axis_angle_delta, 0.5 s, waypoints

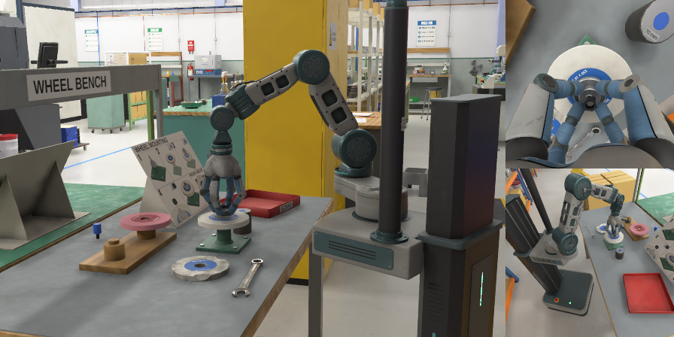R 456 212 116, 0 0 -100, -93 -38 0, 31, tips 0 -25 156, 25 0 158, 0 25 157, -25 0 157. Base. Camera -749 1356 550, 68 -71 -19, -73 -69 -1

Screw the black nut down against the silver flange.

position: 0.0 -0.1 1.5; gripper: 1.5; thumb: 0.0 0.2 0.2; index: -0.4 0.0 0.0; middle: 0.0 -0.4 0.0; ring: 0.4 0.0 0.0
base: 0.0 0.0 0.0
